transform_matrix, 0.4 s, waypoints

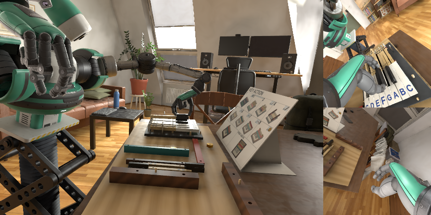R 421 -382 303, 1 0 -100, 100 -1 1, 21, tips 15 29 125, 24 65 126, 7 65 126, -10 40 66, -21 39 60. L 510 418 102, -1 -1 -100, 97 26 -1, 56, tips 15 -10 124, 24 -78 125, 5 -84 126, -10 -42 56, -22 -41 51. Base. Camera 712 -678 352, -28 94 -20, 96 29 5
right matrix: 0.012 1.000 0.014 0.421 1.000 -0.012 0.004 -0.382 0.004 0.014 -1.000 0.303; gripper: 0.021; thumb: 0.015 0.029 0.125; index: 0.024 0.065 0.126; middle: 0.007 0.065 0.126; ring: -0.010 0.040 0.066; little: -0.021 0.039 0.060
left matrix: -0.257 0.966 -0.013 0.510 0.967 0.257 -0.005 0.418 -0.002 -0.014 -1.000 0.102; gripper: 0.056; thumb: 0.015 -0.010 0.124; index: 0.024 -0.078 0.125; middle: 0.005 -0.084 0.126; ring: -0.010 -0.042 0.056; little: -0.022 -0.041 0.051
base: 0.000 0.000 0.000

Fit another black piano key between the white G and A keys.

right matrix: 0.012 1.000 0.014 0.421 1.000 -0.012 0.004 -0.383 0.004 0.014 -1.000 0.303; ring: -0.010 0.040 0.065; little: -0.022 0.039 0.059
left matrix: -0.233 0.972 -0.034 0.508 0.972 0.233 -0.007 0.419 0.001 -0.034 -0.999 0.092; gripper: 0.041; thumb: 0.015 -0.020 0.123; index: 0.024 -0.077 0.125; middle: 0.007 -0.075 0.123; ring: -0.011 -0.043 0.056; little: -0.021 -0.041 0.052
